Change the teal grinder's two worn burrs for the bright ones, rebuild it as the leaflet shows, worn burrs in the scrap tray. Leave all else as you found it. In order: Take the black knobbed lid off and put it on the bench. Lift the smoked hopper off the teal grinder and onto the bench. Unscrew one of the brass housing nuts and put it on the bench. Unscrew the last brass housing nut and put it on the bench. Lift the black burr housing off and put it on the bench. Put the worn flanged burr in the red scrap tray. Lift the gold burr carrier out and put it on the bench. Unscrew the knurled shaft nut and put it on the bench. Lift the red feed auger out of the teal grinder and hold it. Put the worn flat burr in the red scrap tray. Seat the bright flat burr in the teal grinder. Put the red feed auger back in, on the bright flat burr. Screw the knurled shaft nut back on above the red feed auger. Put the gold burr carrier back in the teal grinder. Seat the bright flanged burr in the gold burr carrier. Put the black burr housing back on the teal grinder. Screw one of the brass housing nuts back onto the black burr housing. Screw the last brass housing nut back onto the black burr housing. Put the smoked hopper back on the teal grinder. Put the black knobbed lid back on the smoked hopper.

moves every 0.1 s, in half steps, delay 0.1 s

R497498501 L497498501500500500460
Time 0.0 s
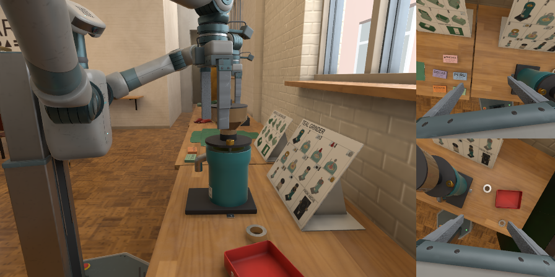C514 R503527397500600500526500403128e439454341 L526532535500600500526500403128e461478589

L489488491500500500460
L477470473500500500460
L463448449500500500462
L449428430
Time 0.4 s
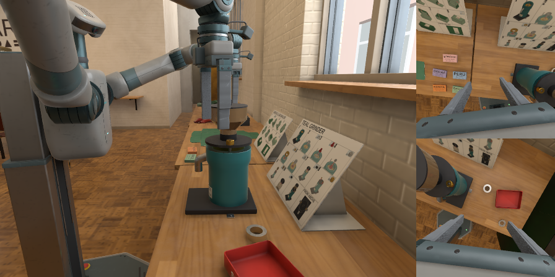C514 R503527397500600500526500403128e439454341 L524530533500600500526500403067e461477588

L441416418
L437412414
L442420423
L451434436
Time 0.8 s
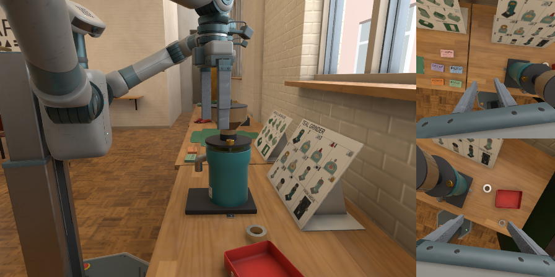C514 R503527397500600500526500403128e439454341 L516518520500600500526500403050e460470583

L464454456
L480472476
hold
L494494498498498499500
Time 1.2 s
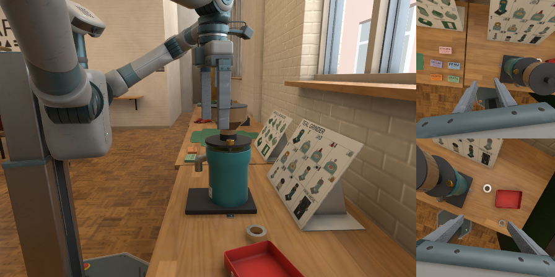C514 R503527397500600500526500403128e439454341 L511511513500600500526500403050e459464578

hold
hold
L497498501500500500500
hold
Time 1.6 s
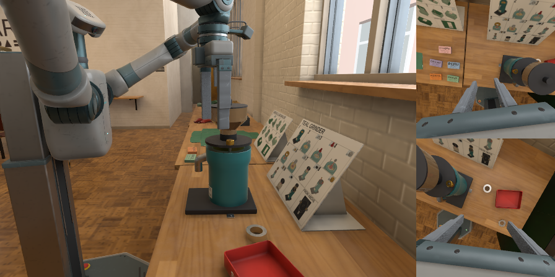C514 R503527397500600500526500403128e439454341 L511511513500600500527500404050e459464578

hold
B500497494
B499491480
B497483463
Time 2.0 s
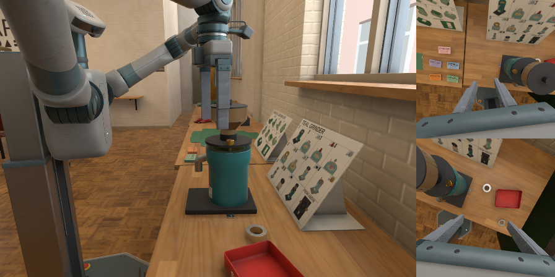C514 R502527395500600500525500403128e438454340 L512511511500600500525500403050e460464577

B495476448
B494471439
B495471438
B496475445
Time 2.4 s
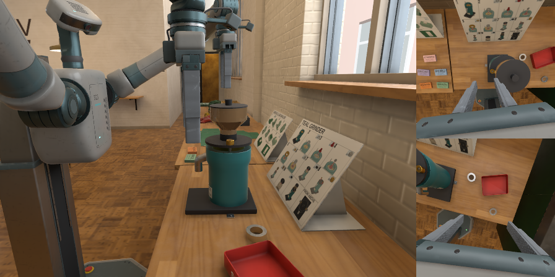C514 R489527365500600500510500400128e419454323 L516511478500600500510500401050e474464555

L498500510 B497481459
B498490477
hold
hold
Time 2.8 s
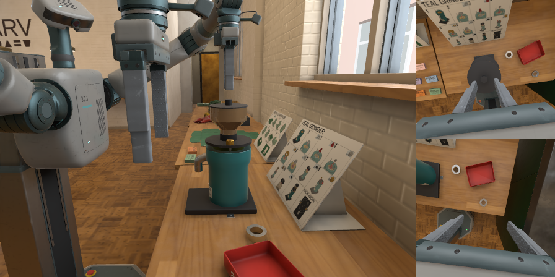C514 R477527347500600501500501400128e402453310 L516511457500600501500501400050e483464534

hold
hold
hold
hold
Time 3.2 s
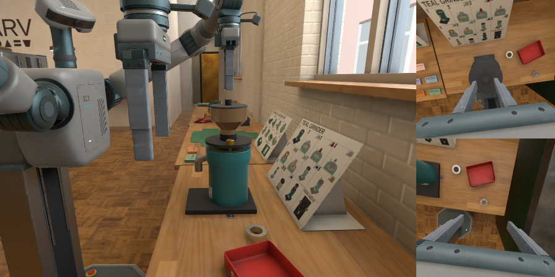C514 R478527348500600500500500400128e401454310 L516511458500600500500500400050e484464534

hold
hold
hold
hold
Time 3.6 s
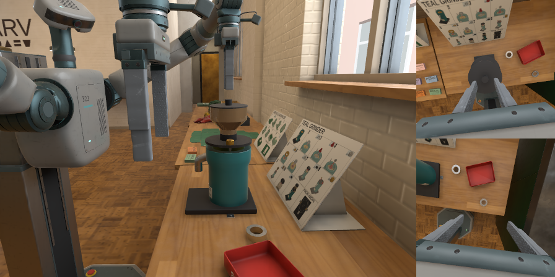C514 R478527348500600500500500400128e401454310 L516511458500600500500500400050e483464534

hold
hold
hold
R497496501
R494496498501502498500
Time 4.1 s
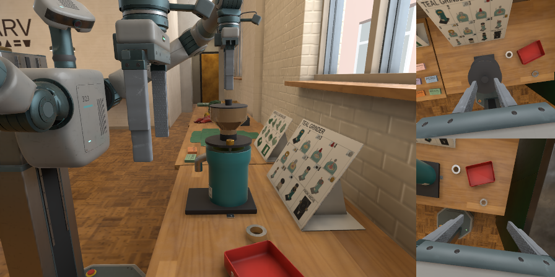C514 R478527348500600500500500400128e401454310 L516511458500600500500500400050e483464534

R492496494503504499500
R491496492503506499500
R488496488503506499500
R487496486503508499500
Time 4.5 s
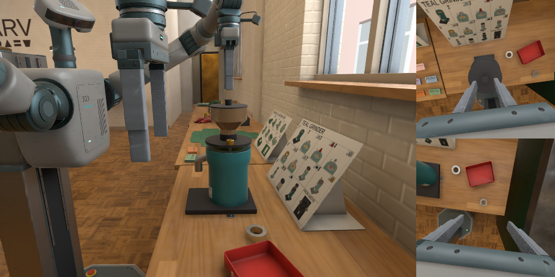C514 R477527347500600501498501400128e400455309 L516511458500600500500500400050e483464534

R485496485505508498500e479516489
R484496482505510498500
R482498481508510497500
R480498481508512497500
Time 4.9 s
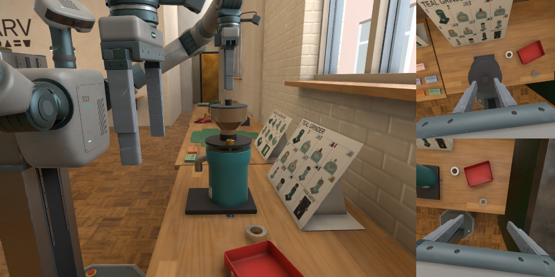C514 R475527344502600504494504400128e396458307 L516511458500600500500500400050e483464534

R478500480508512497500
R478500480510512498500
R476504479510514498500e467536480
R476504479512514498500
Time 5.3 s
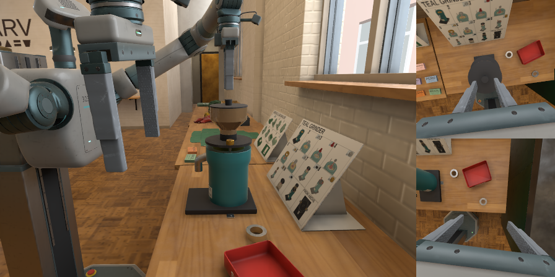C514 R473527341504600508488509401128e391463304 L516511458500600500500500400050e483464534

R477508482512512498500
R478508484514512497500
R480512487514512497500
R481512490516512498500e476562475
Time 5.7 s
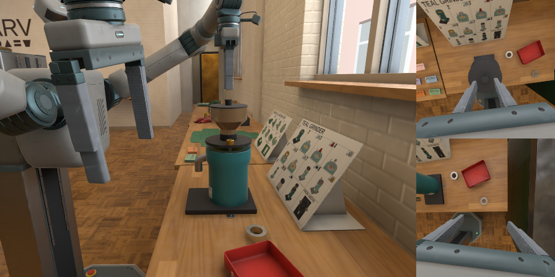C514 R469528338506599515481516403128e385470300 L516511458500600500500500400050e483464534

R483516495515510500500e485566474
R486516498515508500500e491570475
R488518503515508500500e495572476
R491520507517506501500e501574477
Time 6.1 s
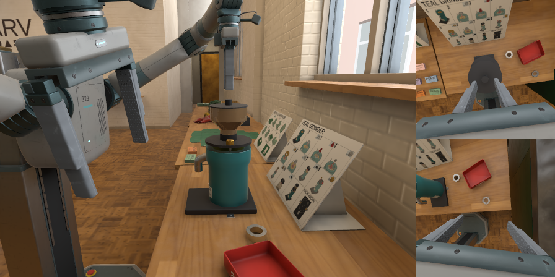C514 R467530336508597523475524406128e381480296 L516511458500600500500500400050e483464534

R494520513517504501500e508576477
R499520517517502501500e513574480
R502518520517500501500e523576482
R505516524517498501500e531580483
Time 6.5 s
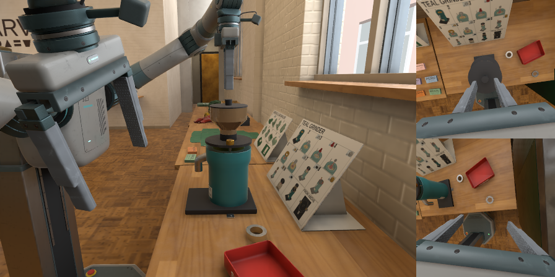C514 R466534337509594532473533410128e381491293 L516511458500600500500500400050e484464534

R509514530514498502500e541576485
R511512535513496501500e547572487
R514510539512494503500e552566490
R517506542510492502500e560560493
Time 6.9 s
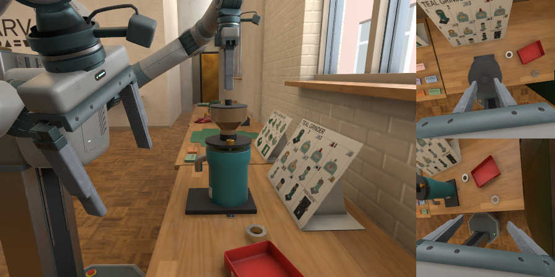C514 R468536341508591540473541413128e385502291 L516511458500600500500500400050e484464534

R520502544510490502500
R522498546508488501500
R523494549506488502500e574540501
R522492551504486502500e576530504 Le502498496
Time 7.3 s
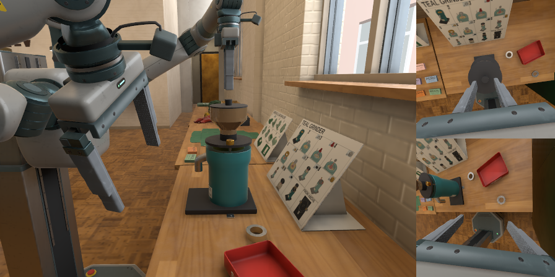C514 R471537347505589545477545414128e394511290 L516511458500600500500500400050e483464534

R522488551501486503500e577522509
R522484551497486501500e580510510 Le500500496
R521478553496484500500e582502516
R522476551494486499500e582492518
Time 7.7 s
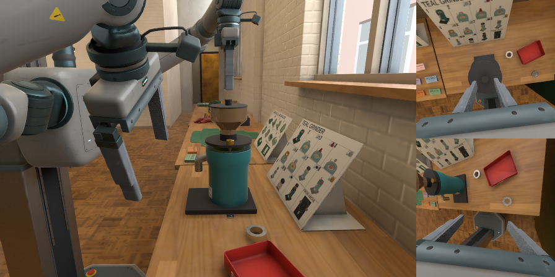C514 R474536354500588547482546413128e405515291 L516511458500600500500500400050e483464534

R518472549491486501500e579484519
R517470546489486500500e575476519 Le502500496
R514468543489488500500e571470522
R513466540487488499500e565466521
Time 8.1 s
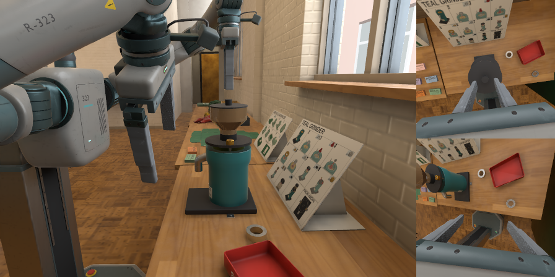C514 R478533362497590543489542410128e417513293 L516511458500600500500500400050e483463534

R512464538486490498500e563456525
R511464535483490499500e559450525
R508464532481490498500e554450525
R507462529481492498500e551444528
